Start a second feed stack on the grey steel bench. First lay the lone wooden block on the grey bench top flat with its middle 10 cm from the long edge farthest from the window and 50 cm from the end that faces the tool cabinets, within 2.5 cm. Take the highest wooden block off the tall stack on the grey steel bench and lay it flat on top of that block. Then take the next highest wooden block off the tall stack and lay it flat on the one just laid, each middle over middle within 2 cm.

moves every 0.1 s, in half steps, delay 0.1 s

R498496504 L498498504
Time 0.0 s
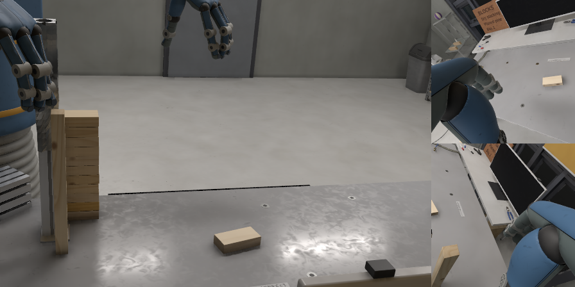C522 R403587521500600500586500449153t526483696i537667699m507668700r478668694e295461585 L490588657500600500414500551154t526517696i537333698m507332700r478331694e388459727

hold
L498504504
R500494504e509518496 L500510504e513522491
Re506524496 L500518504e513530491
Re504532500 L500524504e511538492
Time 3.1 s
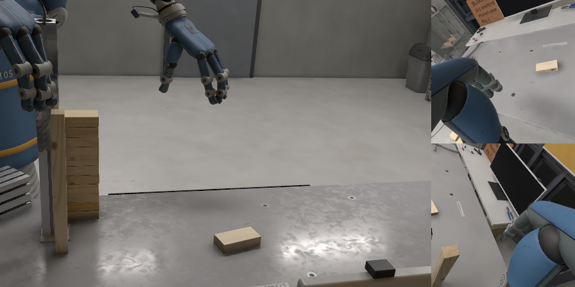C522 R404587521500600500586500449153t526483696i537667698m507668700r478668694e286490594 L490623657500600500414500551152t555500700i540321694m507323698r477327693e388494726

Lt518398445m502450465r487455468
Lt498453470i506489487m501476477r491469471
R498496504 Lt491482490i502495493m501490488r496487484
hold
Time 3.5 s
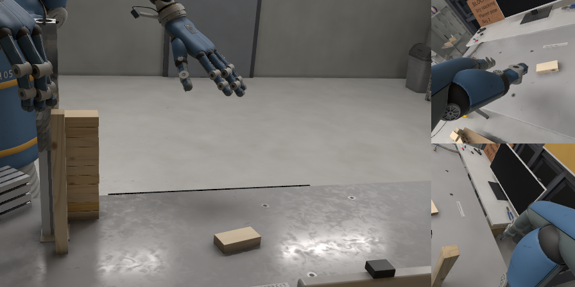C522 R403587521500600500586500449153t526483696i537667698m507668700r478668694e286490594 L490623657500600500414500551080t617367642i558270653m510253660r463271657e388494726

L500500500t496494497i499504505m500509510r501512514
L505512485498502499500i498516517m500521523r503523524
L513526466498506499500m500522523r503522523
L520546443497510496500t500500499i499511510m500523520r501511510
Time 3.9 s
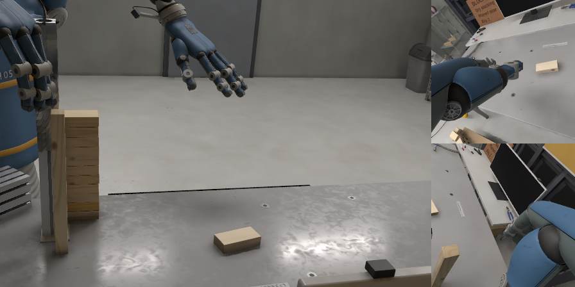C522 R403587521500600500586500449153t526483696i537667698m507668700r478668694e286490594 L490623656500600500414500551067t613361639i557276660m510259667r463277664e389494726

L528556427496514495500i499508505m500508506r501510507
L531566413492516494500i499508504m500509506r501508505
L534570407490518493500t500499500i501490490m500501501r500501501
L532572406489520490500t497497499i500501500m500506504r501506504
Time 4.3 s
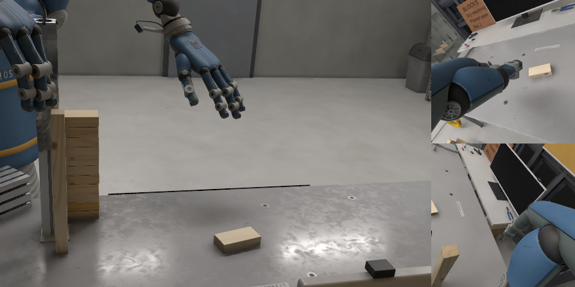C522 R404587521500600500586500449153t526483696i537667698m507668700r478668694e286490594 L495633643501600499418501558048t613361638i555294676m510279684r465294678e399502720

L532572406488522489500t500500499i499504503m500502501r500501501
L532570406488522489500t501501500
L534572407488522489500r500499499
L535572405486522488500
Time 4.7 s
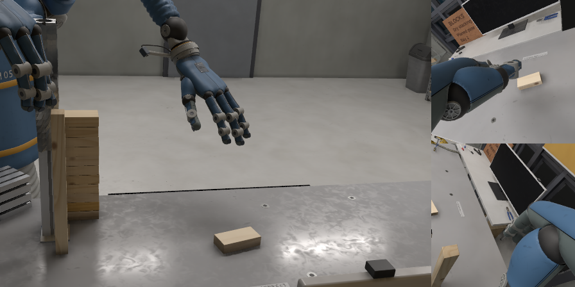C522 R403587521500600500586500449153t526483696i537667698m507668700r478668694e286490594 L501646626504600495427506568044t612360637i555296677m510283687r465296679e414515715

L537572406485522490500
L536574408485522490500
L535574410485522490500
L532578411485520490500
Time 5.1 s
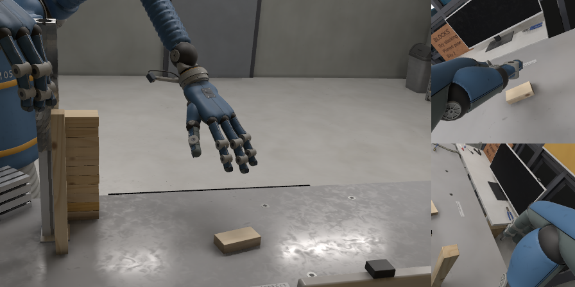C522 R403587521500600500586500449153t526483696i537667698m507668700r478668694e286490594 L508660608507599490438512578045t614361638i554297677m510283687r465296679e429534712

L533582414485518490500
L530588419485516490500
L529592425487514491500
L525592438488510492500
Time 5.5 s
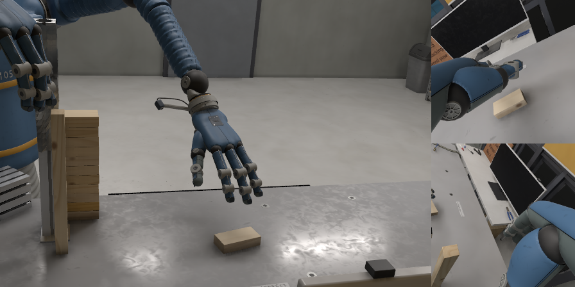C522 R403587521500600500586500449153t526483696i537667698m507668700r478668694e286490594 L514675591509598485449518584045t614361638i554297677m510283687r465296679e440560709

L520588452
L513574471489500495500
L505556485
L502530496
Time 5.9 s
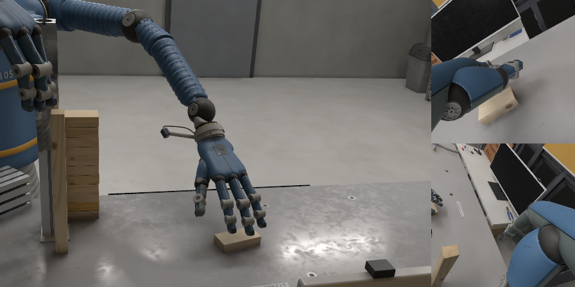C522 R404587521500600500586500449153t526483696i537667698m507668700r478668694e286490595 L518692581509598482454520586045t614361638i554297677m510283687r465296679e441586703

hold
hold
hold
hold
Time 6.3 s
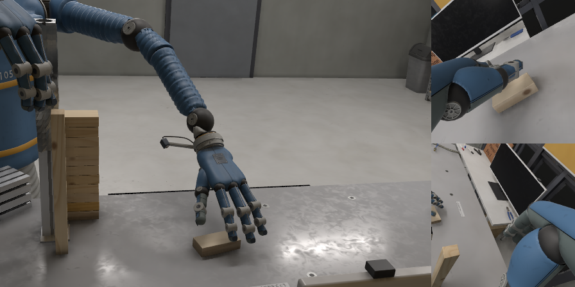C522 R403587521500600500586500449153t526483696i537667698m507668700r478668694e286490595 L519696580511597479454524585045t614361638i554297677m510283687r465296679e442591704

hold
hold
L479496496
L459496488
